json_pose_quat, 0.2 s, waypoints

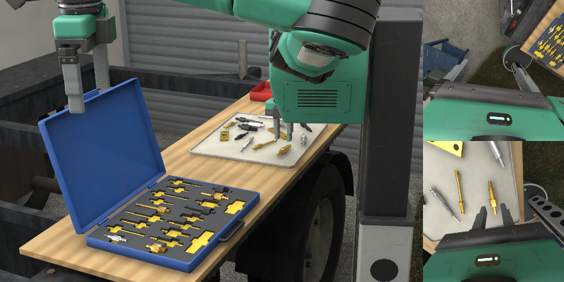R 144 -521 65, -1 1 -100, -92 39 1, 33. L 389 559 550, 0 0 -100, 0 -100 0, 110. Base. Camera 64 1437 827, 15 -92 -37, -99 -15 -4
{"right": {"position": [0.144, -0.521, 0.065], "rotation": [0.000, 0.551, -0.835, -0.005], "gripper": 0.033}, "left": {"position": [0.389, 0.559, 0.550], "rotation": [0.000, 1.000, 0.000, -0.001], "gripper": 0.110}, "base": [0.000, 0.000, 0.000]}

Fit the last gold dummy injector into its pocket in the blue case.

{"right": {"position": [0.144, -0.520, 0.064]}, "left": {"position": [0.389, 0.558, 0.550], "rotation": [0.000, 1.000, 0.000, 0.000]}}
